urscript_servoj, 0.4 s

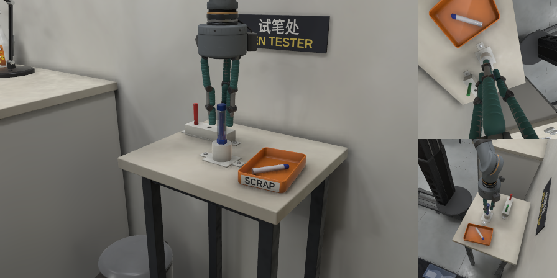R joints 35 5 65 62 -17 62 14, 559 -397 101, 0 0 -100, -94 -34 0, 29. Torso joints 883. Camera -110 -878 362, 74 57 -35, 61 -79 -2
servoj([0.6120, 0.0794, 1.1357, 1.0815, -0.2936, 1.0872, 0.2385])
rq_move(197)
set_torso([0.883])

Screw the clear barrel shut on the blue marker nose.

servoj([0.7113, -0.0528, 1.1403, 1.0707, -0.2951, 1.1009, -0.6310])
